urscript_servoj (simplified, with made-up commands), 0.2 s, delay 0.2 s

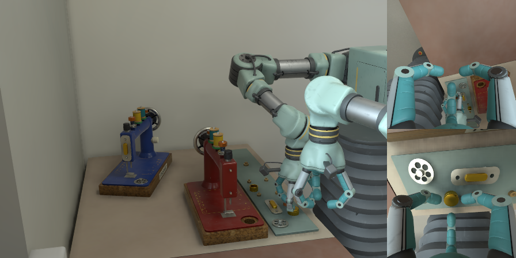R joints 95 1 -116 118 -120 77 37, 321 41 31, 0 -1 -100, -52 -86 0, 41, tips 0 -29 132, 25 14 132, -25 14 132. L joints 91 67 -84 132 -124 116 44, 359 302 168, 0 0 -100, 95 30 0, 33, tips 0 24 133, 21 -12 132, -21 -12 132. Torso joints 350. Base. Camera 711 1112 600, -10 -95 -29, -99 11 -3
right: servoj([1.6517, 0.0167, -2.0236, 2.0535, -2.0988, 1.3460, 0.6459])
right: rq_move(181)
right: set_thumb([0.000, -0.029, 0.132])
right: set_index([0.025, 0.014, 0.132])
right: set_middle([-0.025, 0.014, 0.132])
left: servoj([1.5824, 1.1626, -1.4604, 2.3034, -2.1698, 2.0304, 0.7703])
left: rq_move(196)
left: set_thumb([0.000, 0.024, 0.133])
left: set_index([0.021, -0.012, 0.132])
left: set_middle([-0.021, -0.012, 0.132])
set_torso([0.350])
set_base([0.000, 0.000, 0.0000])

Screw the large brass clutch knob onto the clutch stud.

right: servoj([1.6155, 0.0186, -2.0499, 2.0303, -2.1260, 1.3229, 0.6363])
right: rq_move(184)
right: set_thumb([0.000, -0.026, 0.132])
right: set_index([0.023, 0.013, 0.132])
right: set_middle([-0.023, 0.013, 0.132])
left: rq_move(195)
left: set_index([0.021, -0.013, 0.133])
left: set_middle([-0.022, -0.013, 0.133])
